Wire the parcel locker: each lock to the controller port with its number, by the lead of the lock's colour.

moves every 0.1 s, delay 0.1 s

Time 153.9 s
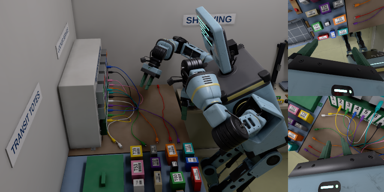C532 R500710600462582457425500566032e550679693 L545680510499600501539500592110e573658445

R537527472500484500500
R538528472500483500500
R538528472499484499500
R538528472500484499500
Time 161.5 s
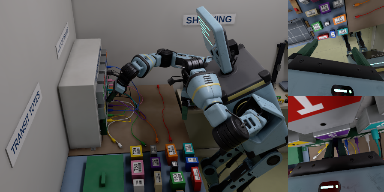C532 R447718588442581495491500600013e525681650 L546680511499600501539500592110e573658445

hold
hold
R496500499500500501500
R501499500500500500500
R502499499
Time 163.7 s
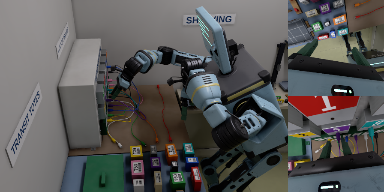C532 R456709586444582487477500597032e527678657 L545680510499600501539500592110e573658445

R532501485500481500500e506502518
R532507484500481500500e505503515
R532509484500481500500e505505514
R532513486500480500500
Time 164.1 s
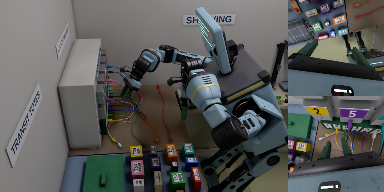C532 R470711579450582471450500587032e529680664 L545680510499600501539500592110e573658445

R531517488500481500500
R530518489500481500500
R530518490500481500500
R530520491500481499500
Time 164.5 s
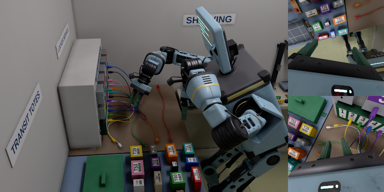C532 R484719574460582458427499568032e531685669 L545680510499600501539500592110e573658445

R529521492500481499500
R528522493500481500500
R529524493500481500500e504512507
R529524493500481500500e504511507
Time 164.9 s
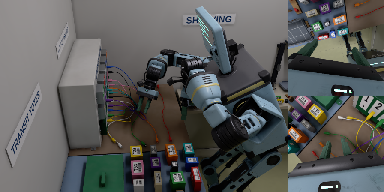C532 R497729571474582449410500544032e533691672 L545680510499600501539500592110e573658445

R528523493500481500500
R528523493500481500500
R527524493500481500500
R523524490500481500500
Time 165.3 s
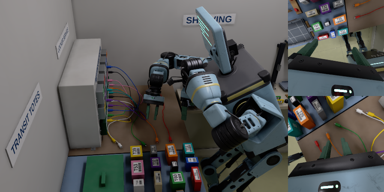C532 R509739568490582443401499517032e534697674 L545680510499600501539500592110e573658445

R517523484500481500500
R509521480500485500500
R503518479500491500500
R501511486500496500500
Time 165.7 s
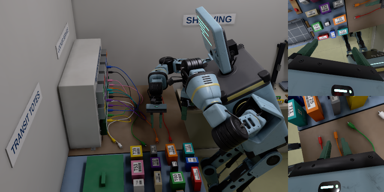C532 R514748560503582442400500494032e531704666 L545680510499600501539500592110e573658445

Re497497494
hold
R500499501500500500500
hold
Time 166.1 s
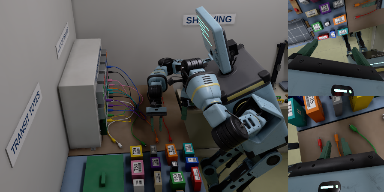C532 R515749559504582443400500493032e531703665 L545680510499600501539500592110e573658445

hold
R500511494500502500500
R501522489500503500500
R501524489500503499500
R500520491
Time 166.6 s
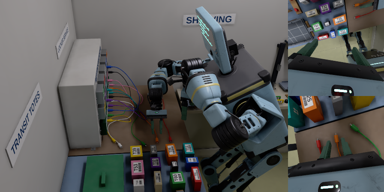C532 R515755556502582443400500496032e530707662 L545680510499600501539500592110e573658445

R500515493500501500500
R500510495
R500505498
hold
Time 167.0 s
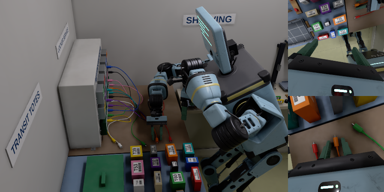C532 R515761553502582443400500497032e530710660 L545680510499600501539500592110e573658445

hold
R500501500501500500468
hold
hold
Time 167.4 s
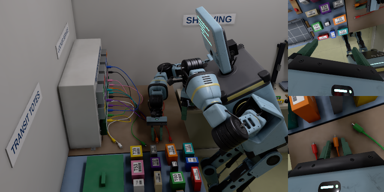C532 R515761553501582443400500497024e530709660 L545680510499600501539500592110e573658445

hold
hold
hold
R501485503500503500500
R500468509500506500500
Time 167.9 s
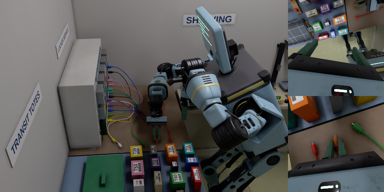C532 R515761554501582443400500498014e530708660 L545680510499600501539500592110e573658445

R498460521500510500500
R499461533500512499500e510476532
R498463541500513500500e515476537
R497466544500514500500e520479539
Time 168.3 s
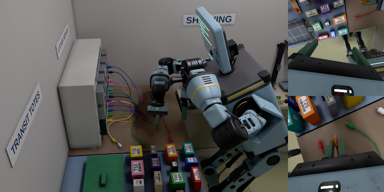C532 R514743564492582443401500514013e534699673 L545680510499600501539500592110e573658445

R497468545500514499500e523482538
R497468545500513500500e526482537
R497470545500513500500
R495469546500514500500
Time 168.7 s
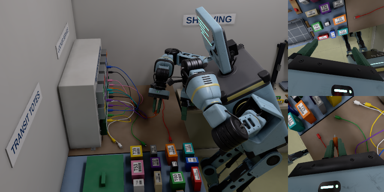C532 R513729584480582446406500534013e545691690 L545680510499600501539500592110e573658445

R495471546500514499500
R495471546500513500500
R493473547501513500500
R491474548501513500500e532490522
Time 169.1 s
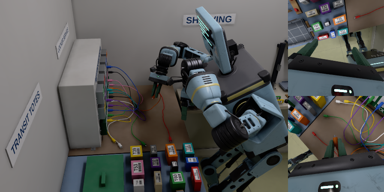C532 R510716605469582451415500553013e559687702 L545680510499600501539500592110e573658445

R489476549500514500500e531491518
R488478550500514500500
R487480551500514500500
R485482551500514500500
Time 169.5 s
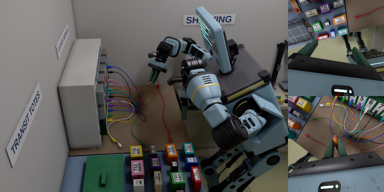C532 R505706627460582459428500570013e572684709 L545680510499600501539500592110e573658445

R482484551500514500500
R480486551500513500500
R479488550501513500500
R477489550501514500500
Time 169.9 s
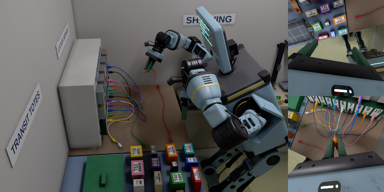C532 R497699649452582468444500583014e579684711 L545680510499600501539500592110e573658445

R473489549500514500500
R470488545500514500500e492495497 Le500500500
R463487537501514500500
R456485528501514500500
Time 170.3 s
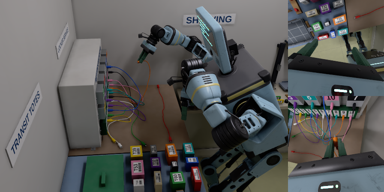C532 R485694670447582478463501593014e575683710 L545680510499600501539500592110e573658445

R450488514500514500500
R447492502500514501500
R448502497501513501500e462492474
R451511496501512501500e466492474
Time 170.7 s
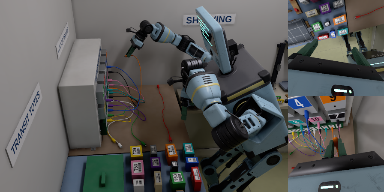C532 R463690675444582490483501598014e557679700 L545680510499600501539500592110e573658445

R460511496501507501500e472495477
R471507496
R484503497500501501500
hold
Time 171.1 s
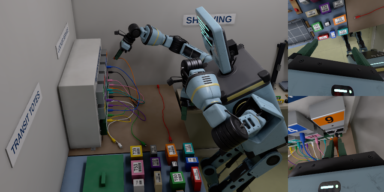C532 R448694674443582495491500600014e548678692 L545680510499600501539500592110e573658445

hold
hold
hold
R494501499
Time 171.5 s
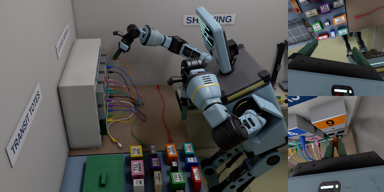C532 R447694674443582496492500600014e548678692 L545680510499600501539500592110e573658445

R489501498
R488500498
R489500499
R490499499
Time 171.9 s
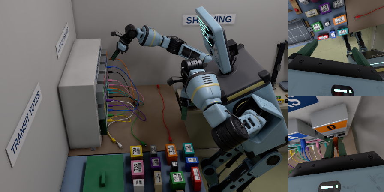C532 R443694673443582496492500600014e545677687 L545680510499600501539500592110e573658445

R491500499
R492500499500500501500
R491500499500499503500
R489500499
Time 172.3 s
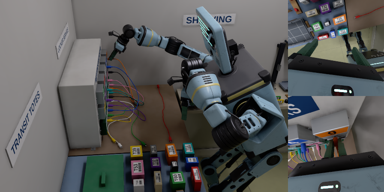C532 R441694673443582496492500600014e543677685 L546680510499600501539500592110e573658445

R488500499500500504500
R490500499
R491500499
hold
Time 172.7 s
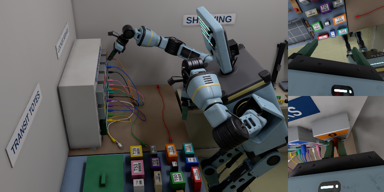C532 R439694673442582495491500600014e542677684 L546680510499600501539500592110e573658445

hold
R496500499500500501500
R501499500500500500500
R502499499500500500500
hold
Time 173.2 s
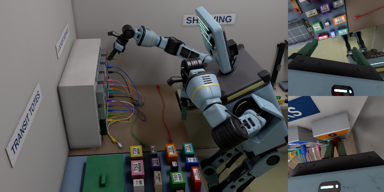C532 R439694673443582496492500600014e542677685 L545680510499600501539500592110e573658445

hold
hold
R500500500500500500500
hold
hold
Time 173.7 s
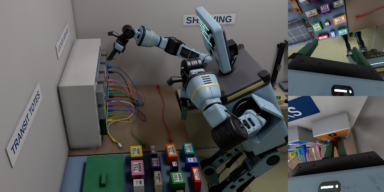C532 R439694673442582496492499600014e542677685 L545680510499600501539500592110e573658445

R501500500
R501500500500500500518
hold
hold
hold
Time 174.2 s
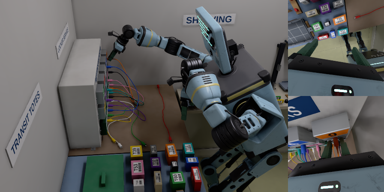C532 R440694673442582496492500600031e542677685 L545680510499600501539500592110e573658445

R500499500
R506489499
R514477496
R521475483
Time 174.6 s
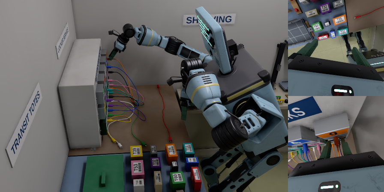C532 R442689672442582496492500600032e544675686 L545680510499600501539500592110e573658445

R524483467500500500468
R524491456500501500500
R523497453e504498503
R522501452e500496499
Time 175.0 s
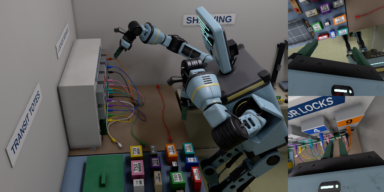C532 R453684655442581497493499600004e546674689 L545680510499600501539500592110e573658445

R520502451499500500500
R517503450499501501500
R515503450
R512504448
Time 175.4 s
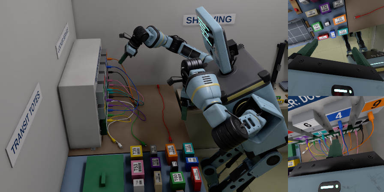C532 R461685634441580497494500600000e543673685 L545680510499600501539500592110e573658445

R509504448500500500500e484493477
R507505448e484491474
R505505448500501501500
R503506447
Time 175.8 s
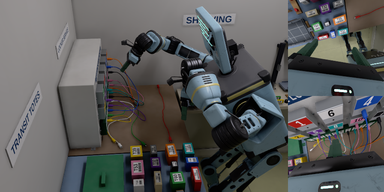C532 R465687611440580497495500600000e536671673 L545680510499600501539500592110e573658445

R500505447
R498506448500501501500
R498508449e487496461
R498511449e489497460
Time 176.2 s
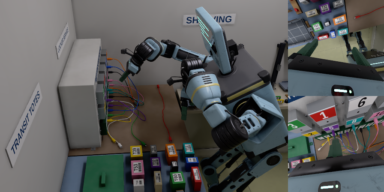C532 R464690588439579498496500600000e529669656 L545680510499600501539500592110e573658445

R498514450499500501500
R497522453
R497529456500501501500
R498535463
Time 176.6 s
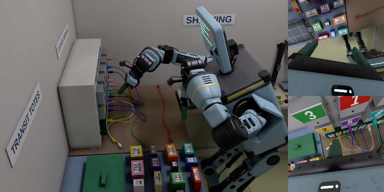C532 R463699567438579498497500600000e525672638 L545680510499600501539500592110e573658445

R499541470500501501500e496518475
R498546479e497519483
R498549486
R498552491500500501500
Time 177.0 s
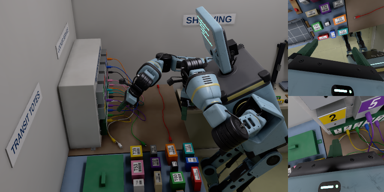C532 R463719557438578499498500600000e523682629 L545680510499600501539500592110e573658445

R497552493500501501500
R495550493499501501500e500525492
R491545494e501522491
R486535498500500501500e502518492
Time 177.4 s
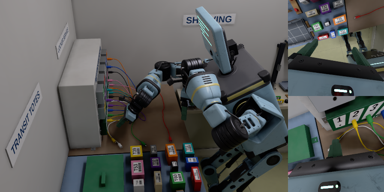C532 R460741554436577499499500600000e523693625 L545680510499600501539500592110e573658445

R484522501
R488511501
hold
hold
